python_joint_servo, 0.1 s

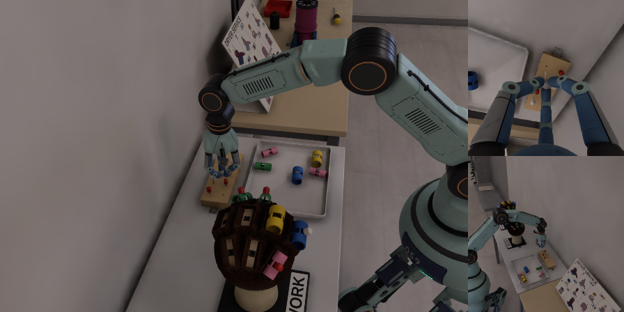R joints 43 32 77 9 62 3, 420 -393 84, 2 -2 -100, 64 -76 3, 8, tips 0 -11 146, 11 7 146, -11 6 145. Torso joints 152. Base. Camera 738 389 867, -31 -69 -65, -89 46 -5
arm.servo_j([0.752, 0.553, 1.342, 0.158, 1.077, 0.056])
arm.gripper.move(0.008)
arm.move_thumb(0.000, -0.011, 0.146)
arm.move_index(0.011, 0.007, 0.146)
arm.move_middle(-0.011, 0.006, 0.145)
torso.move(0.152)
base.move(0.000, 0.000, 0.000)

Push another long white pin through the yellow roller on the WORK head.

arm.servo_j([0.743, 0.430, 1.426, 0.153, 1.087, 0.055])
arm.gripper.move(0.000)
arm.move_thumb(0.000, -0.001, 0.141)
arm.move_index(-0.002, -0.002, 0.138)
arm.move_middle(0.001, 0.000, 0.139)
